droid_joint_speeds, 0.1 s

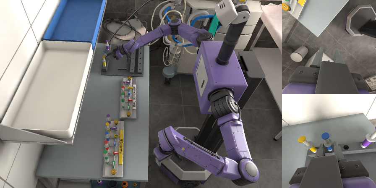R joints 66 62 101 92 -141 -38 69, 698 -348 68, 86 2 -51, 3 -100 0, 32. L joints 131 103 65 123 -37 -137 15, 357 441 162, 0 0 -100, -86 -52 0, 38. Torso joints 768. Camera 496 864 1159, -3 -63 -78, -100 0 4

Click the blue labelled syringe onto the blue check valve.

[0.01, -0.06, -0.01, -0.08, -0.01, 0.02, -0.01, 0.66, 0.00, 0.00, 0.00, 0.00, 0.00, 0.00, 0.00, 0.60, 0.000]
